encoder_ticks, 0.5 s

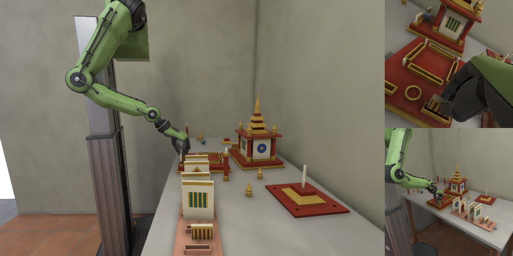R joints -39 6 106 -27 19, 248 -181 89, 6 13 -99, 98 -20 4, 3, tips 16 39 124, 23 57 125, 7 56 125, -10 37 63. Torso joints 933. Base. Camera 165 -954 354, 18 97 -19, 98 -18 -3
1607,2114,3251,1739,2266,3,16,39,124,23,57,125,7,56,125,-10,37,63,933,0,0,2048

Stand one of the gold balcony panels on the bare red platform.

1617,2105,3219,1769,2258,0,17,58,116,21,47,122,6,48,120,-10,37,63,933,0,0,2048
